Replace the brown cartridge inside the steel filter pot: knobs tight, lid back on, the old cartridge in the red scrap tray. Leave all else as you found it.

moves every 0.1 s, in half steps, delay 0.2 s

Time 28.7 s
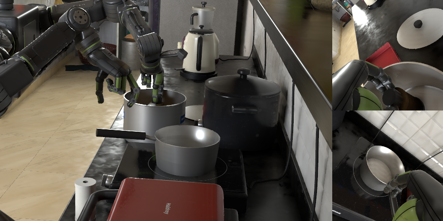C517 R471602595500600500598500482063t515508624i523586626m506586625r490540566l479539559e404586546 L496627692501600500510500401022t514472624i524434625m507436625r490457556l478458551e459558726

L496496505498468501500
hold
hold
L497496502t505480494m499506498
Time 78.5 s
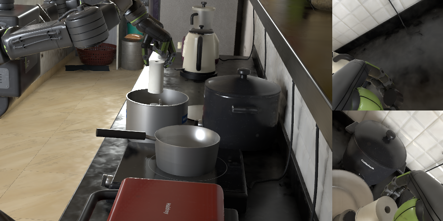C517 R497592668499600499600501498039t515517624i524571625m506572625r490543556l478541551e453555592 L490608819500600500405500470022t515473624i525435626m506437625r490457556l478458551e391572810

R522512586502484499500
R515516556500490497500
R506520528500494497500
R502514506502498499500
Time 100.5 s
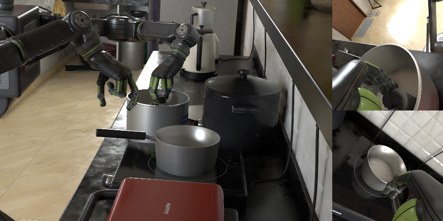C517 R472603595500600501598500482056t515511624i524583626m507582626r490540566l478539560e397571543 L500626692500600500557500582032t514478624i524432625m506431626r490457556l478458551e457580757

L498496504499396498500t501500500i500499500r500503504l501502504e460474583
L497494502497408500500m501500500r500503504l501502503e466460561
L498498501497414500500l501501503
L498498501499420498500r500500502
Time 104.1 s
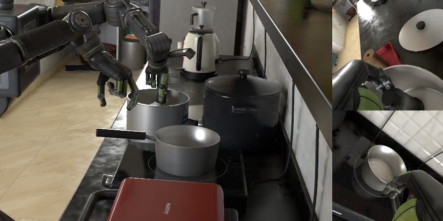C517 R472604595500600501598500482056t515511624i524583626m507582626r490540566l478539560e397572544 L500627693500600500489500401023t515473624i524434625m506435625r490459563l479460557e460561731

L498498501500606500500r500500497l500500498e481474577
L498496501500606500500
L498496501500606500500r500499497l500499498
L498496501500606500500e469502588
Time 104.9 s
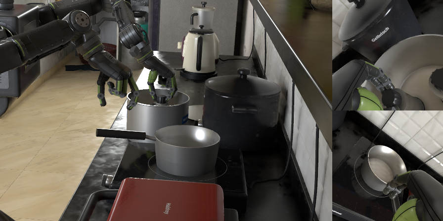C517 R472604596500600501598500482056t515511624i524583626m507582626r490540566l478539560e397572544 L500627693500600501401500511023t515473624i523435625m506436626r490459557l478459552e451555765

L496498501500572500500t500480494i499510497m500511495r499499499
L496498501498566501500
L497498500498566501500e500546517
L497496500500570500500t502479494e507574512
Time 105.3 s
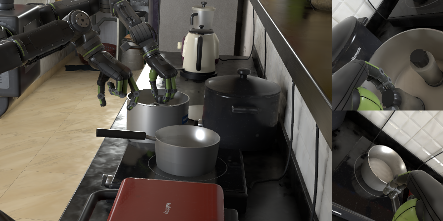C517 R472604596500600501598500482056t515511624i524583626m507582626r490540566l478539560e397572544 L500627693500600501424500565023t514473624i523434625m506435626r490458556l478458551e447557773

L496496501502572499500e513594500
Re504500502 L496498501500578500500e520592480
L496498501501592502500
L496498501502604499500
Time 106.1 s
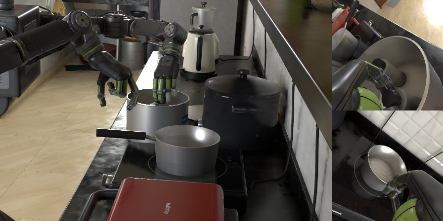C517 R472604596500600500598500482056t515511624i524583626m507582626r490540566l478539560e397572543 L500627692501600500535500594023t514473624i524435625m506435625r489457556l478458551e455581762

L494496502502530499500
hold
hold
hold
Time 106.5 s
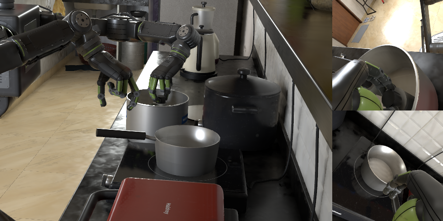C517 R472604595500600501598500482056t515511624i524583626m507582626r490540566l478539560e397572543 L499627692500600499572501570023t514473624i523435625m506436625r489457556l478458551e459580750

L500496503502498499500t501486497i499505499m500507498
L501494502502496499500t500497500i500501500m500502500
L501494502502492499500t500502500i500499500m500499500
L501496502502484499500t500503499i500497499m500497499
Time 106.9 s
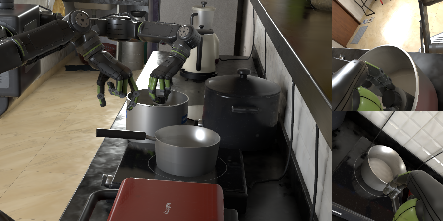C517 R472604596500600500598500482056t515511624i524583626m507582626r490540566l478539560e397572543 L499627692500600499572501570024t514474625i524435625m507435626r489457556l478458551e459580749

L500498503502464499500t500506499i500494500m500493499r500500501l500500501e489494538
L500498503499442498500t500507499i500490500m500490499r500500503l501502503
L499498506499414498500t501505500i500494500m500493500r500501503l501503504
L498498504499396498500t501501500i500498500m500497500r500502506l500501503
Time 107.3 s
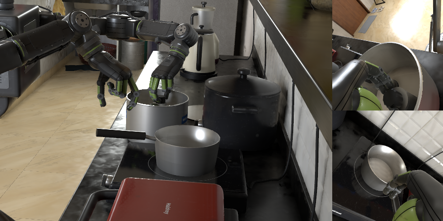C517 R472604595500600501598500482056t515511624i524583626m507582626r490540566l478539560e397572544 L500627692500600501557499582034t514479624i524430625m507430625r490457557l478458551e458579753

L497498502499398498500r500501504l500500502e462474579
L497496500497406500500r500500504l500500502e466452558
L500498500497414500500r500500502
L498500501499420498500r500500502l501500502
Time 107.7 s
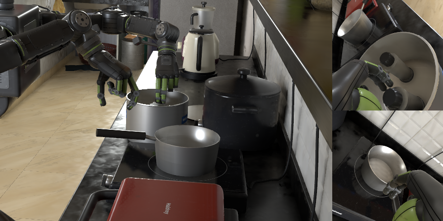C517 R472603596500600500598500482056t515511624i524583626m507582626r490540566l478539560e397572543 L500627693500600501489499599041t515481624i524425625m507425625r490459562l478460555e451577771

L498496501499424498500r500500502
L497498502497426500500l501500502e495478504
L498498501497422500500r500501501e504496495
L498498501499418498500
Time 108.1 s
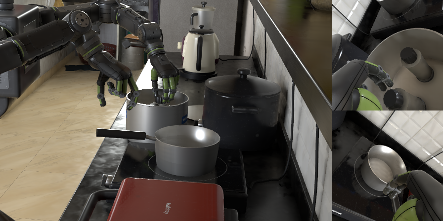C517 R472604596500600501598500482056t515511624i524583626m507582626r490540566l478539560e397572544 L500627692500600501436499577041t515481624i524426625m507425625r490459565l479460558e447567776

L500498500499410498500l500501501
L500498500500400500500
L498498501500392500500e539492423
L498494501500386500500
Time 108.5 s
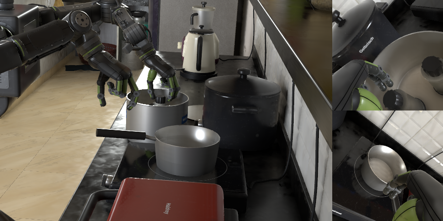C517 R472604596500600500598500482056t515511624i524583626m507582626r490540566l478539560e397572544 L500627693500600500403500525041t515481624i524426625m507425625r490460566l479461559e449566772

L498488501500382500500e537494400
L496486501500380500500e531492394
L497486502500382500500e521478394
L495492504501382502500e509462393
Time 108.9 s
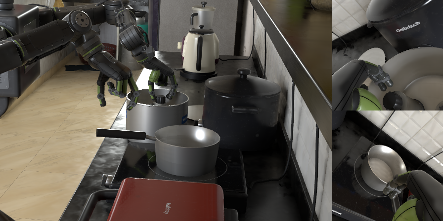C517 R472604595500600500598500482056t515511624i524583626m507582626r490540566l478539560e397572544 L500626692500600499416500445041t515481624i524426625m507425625r490460566l478461560e457565755

L495498504501382502500e501460394
L497504502500382500500e498482404
L498506501498390501500
L497508502498414501500
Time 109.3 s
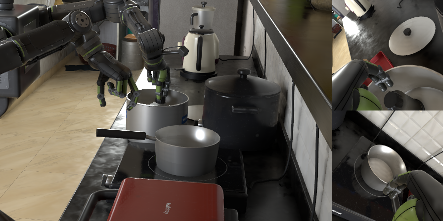C517 R472604595500600500598500482056t515511624i524583626m507582626r490540566l478539560e397572544 L500625692501600500489500401041t515481624i524426625m507425625r490460566l478461560e460559733

L497510502500440500500
L497504502499470498500
hold
L497496502500500500500
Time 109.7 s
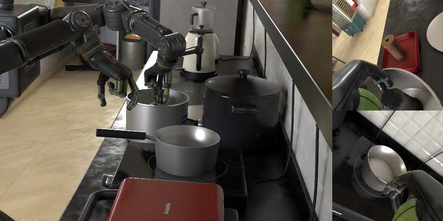C517 R472604596500600500598500482056t515511624i524583626m507582626r490540566l478539560e398572544 L500627692500600500545500410041t515481624i524426625m507425625r490460566l478461560e460564723

hold
hold
L500500503
Lt500499500i500501500m500502500
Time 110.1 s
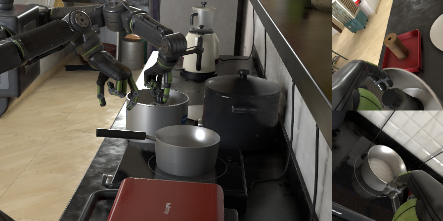C517 R472604596500600501598500482056t515511624i524583626m507582626r490540566l478539560e397572544 L500627692500600500546500411041t515481624i524426625m507425625r490460566l478461560e460565722

Lt500489500i500511500m500511500
L497500502500502500500m500511500
L495500504500506500500t500490500i500511500m500512500
L497500502500512500500t500501500i499500500m500501500e500506507
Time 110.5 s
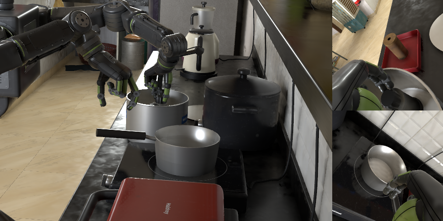C517 R472604596500600501598500482056t515511624i524583626m507582626r490540566l478539560e397572544 L500627692500600500545500411029t515475624i524432625m507431625r490460566l478461560e460565722

L498500501500526500500t501492498i499502499m499503498r500500499l501499499
L498500501498544501500t501483495i499506498m499506496r500500497l501500497
L498498501499568498500t501479493i499509497m499509496l501500497
L498498504499590498500t500481494r500500497l501500497
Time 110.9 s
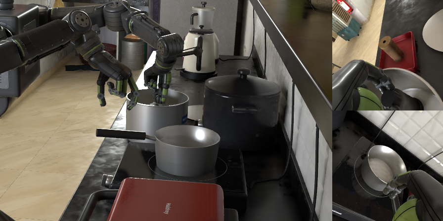C517 R472604596500600500598500482056t515511624i524583626m507582626r490540566l478539560e397572544 L500627693500600500532500405024t516473624i523435625m506434625r490460565l479461559e461565724

L498498504502602499500t500481494i499510497m500511497r500500497l501500497
L498496504502606499500m500510497
L498496504500606500500t499480494i499509498r500500497l500500498
L500496503500606500500l500500498e482474579
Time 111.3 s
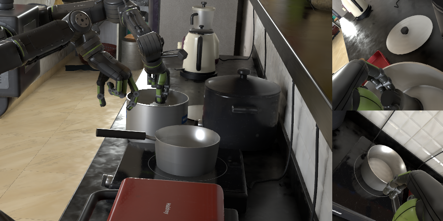C517 R472604595500600501598500482056t515511624i524583626m507582626r490540566l478539560e397572544 L500627692500600500466500406022t516472624i524436625m506434625r490460561l479461555e460560733

L500496503502604499500r500499497l500499498
L498498504502606499500
L499498506500606500500e469500591
L499498506500606500500r500499499l500499499
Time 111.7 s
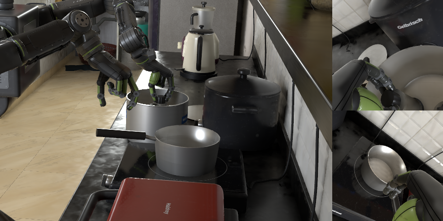C517 R472604596500600501598500482056t515511624i524583626m507582626r490540566l478539560e397572544 L500627692500600500409500457022t516472624i524437625m506435625r490460558l479460552e456555750

L499498506500598500500
L501498504500590500500e472508559
L501498504500582500500t498481494r500499499l500499499
L501498504500572500500
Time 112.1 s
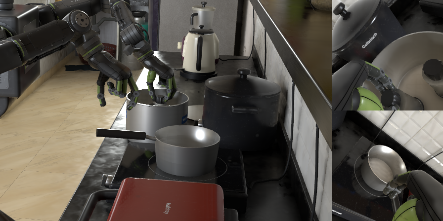C517 R472604596500600501598500482056t515511624i524583626m507582626r490540566l478539560e397572544 L499627692500600501408500539022t516472624i524436625m506434625r490459557l478459551e448556770

L501498504498566501500
L501498504498564501500r499498499
L502498503498566501500e506556511
L502498503498568501500e512584503
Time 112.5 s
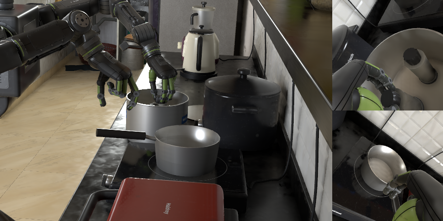C517 R472604595500600501598500482056t515511624i524583626m507582626r490540566l478539560e397572544 L499627692500600501434500575022t516472624i524436625m506434625r490458556l478458551e447558774

L501498504498572501500e515596494
L501498504500582500500e523580470
L500498503501596502500
L498498501501606502500t497481494
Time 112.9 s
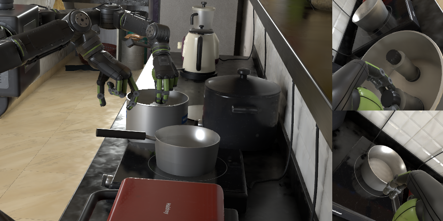C517 R472603596500600500598500482056t515511624i524583626m507582626r490540566l478539560e397572544 L499627692501600500481500598022t516472624i524436625m506434625r490457556l478458550e448573775

L498498501500606503500
L497498500500590503500
L497498500500568503500
L496496498501538502500e516490451
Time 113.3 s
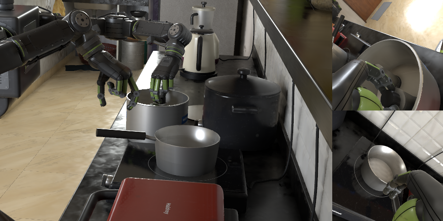C517 R472604596500600500598500482056t515511624i524583626m507582626r490540566l478539560e397572544 L499627693501600500553500585022t515472624i524437625m506434625r490457556l478458550e456581760

L496496498501514502500
hold
hold
L500496497t499483495i498506498m500508497
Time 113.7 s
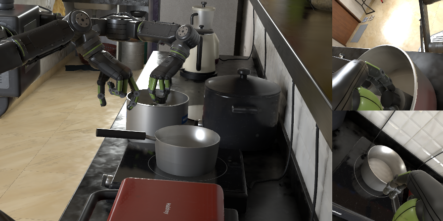C517 R472604596500600500598500482056t515511624i524583626m507582626r490540566l478539560e397572544 L499627693501600500571500570022t514473624i524437625m506434625r490457556l478458550e459580750

L502496496500498500500t500493498i499503499m500503499
L502496496500492500500t500501500i500499500m500499500
L500496497500484500500t500503500i501497500m500497500
L499496498498464501500t500504500i500495500m500496500
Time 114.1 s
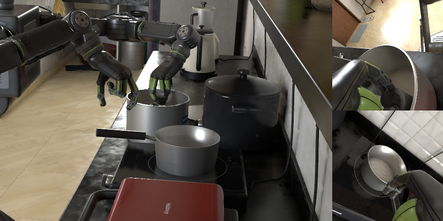C517 R472604596500600501598500482056t515511624i524583626m507582626r490540566l478539560e397572543 L500627692501600500570500571024t514474624i524436625m506433625r490457556l478458550e459580750

L498496501498440501500t500508500i500489500m500492500r500502504l500501503
L498498504500414500500t501507500m500494500r500501503e470500583
L498498504500396500500t501503500i500495500r500502507l501502506
L497496502497396500500r500500504l501501503e460470583
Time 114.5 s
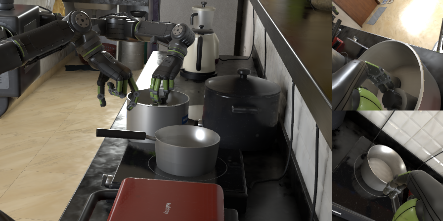C517 R472604595500600501598500482056t515511624i524583626m507582626r490540566l478539560e397572543 L500627692500600501535499594041t514482624i524426625m506426625r490458558l478459553e455581761

L498498501497406500500t500499500r500500504
L498498501497414500500t500499500r500500502l500500502e476456538
L498496501497420500500r500500502
L498496501499424498500
